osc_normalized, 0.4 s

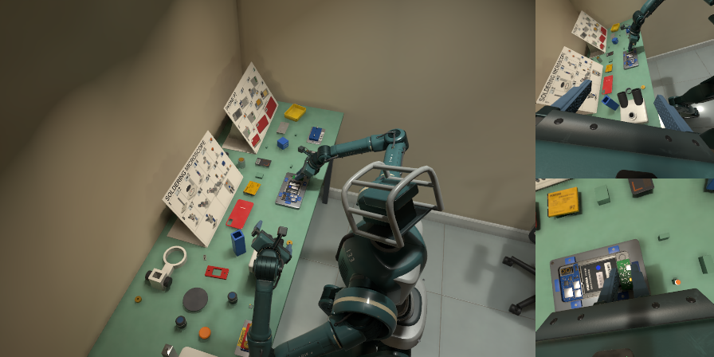R 430 -506 45, 54 0 -84, -1 -100 -1, 22. L 366 62 372, 17 -84 -52, -85 15 -51, 110. Base. Camera 131 756 1451, 23 -63 -74, -95 -31 -3

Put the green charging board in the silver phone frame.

[-0.017, 0.003, -0.046, 0.000, 0.000, -0.014, 0.71, 0.000, 0.000, 0.000, 0.000, 0.000, 0.000, -1.00, 0.000, 0.000, 0.000]
